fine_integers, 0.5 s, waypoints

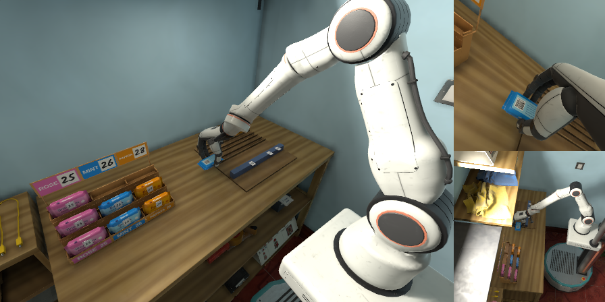R 689 84 915, 4 -1 -100, 99 12 4, 51, tips 20 28 177, 34 100 178, 9 101 178, -14 61 79, -31 59 72. Base. Camera 56 459 1493, 65 -48 -59, -57 -82 4
68912,8401,91487,20535,23233,253,5125,2047,2809,17656,3351,10040,17846,868,10087,17795,-1421,6077,7931,-3112,5937,7213,0,0,0

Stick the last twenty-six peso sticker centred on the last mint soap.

63744,945,91039,20867,23452,77,3652,2192,4116,17458,3273,9294,17713,825,9522,17599,-1443,6117,7881,-3052,5931,7219,5,-5,4
